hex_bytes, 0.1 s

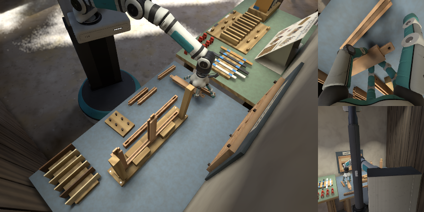R 261 884 664, 0 100 -1, -65 0 -76, 38, tips 0 -28 147, 101 -33 138, 14 22 146, -15 22 147, -103 -34 137. Base. Camera 934, 4 85 53, 100 -5 0

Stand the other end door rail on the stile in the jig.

7FE7FF7EF800800800DAC80080D7F38008008007F37FF7F380D7F27F5800800800800800800
